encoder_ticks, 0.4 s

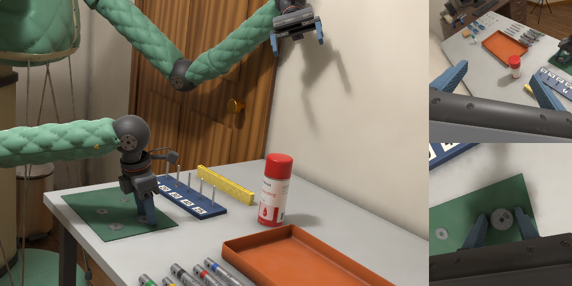R joints -2 40 -1 110 48 -89 153, 623 -461 17, 19 17 -97, 67 -75 0, 49. L joints 48 2 -23 89 61 -82 122, 899 -124 420, 23 -83 -51, -92 -1 -39, 110. Torso joints 811. Camera 963 -1548 570, -17 94 -30, 97 21 11
2022,2500,2037,3301,2590,1035,3785,49,2597,2071,1785,3059,2746,1113,3433,110,811

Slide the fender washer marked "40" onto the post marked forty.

2023,2499,2036,3301,2589,1035,3786,43,2597,2071,1785,3059,2746,1113,3433,110,811
